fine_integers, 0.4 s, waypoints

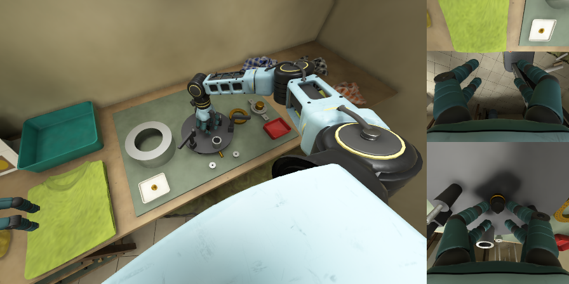R 475 -262 74, -22 -4 -97, 19 -98 0, 26, tips 19 -21 131, 19 21 132, -19 20 131, -19 -20 131. L 346 294 313, 0 -3 -100, -11 -99 3, 62, tips 19 39 131, 19 -39 131, -19 -39 131, -19 39 131. Base. Head -34 59. Camera 110 -37 665, 43 -29 -86, -56 -83 0
47472,-26202,7383,30845,3031,-3487,2614,1859,-2094,13123,1857,2140,13164,-1857,2031,13091,-1857,-2024,13105,34641,29409,31341,31112,-1747,29,6170,1857,3898,13122,1857,-3892,13114,-1857,-3862,13121,-1857,3860,13126,0,0,0,-5913,10297

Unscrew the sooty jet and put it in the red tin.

47499,-25327,7441,31067,-5940,-3533,2659,1859,-2084,13123,1857,2115,13160,-1857,1982,13122,-1857,-2050,13113,34633,29438,31319,31112,-1747,28,6209,1857,3918,13123,1857,-3843,13116,-1857,-3837,13121,-1857,3894,13127,-32,-40,-2,-5910,10292
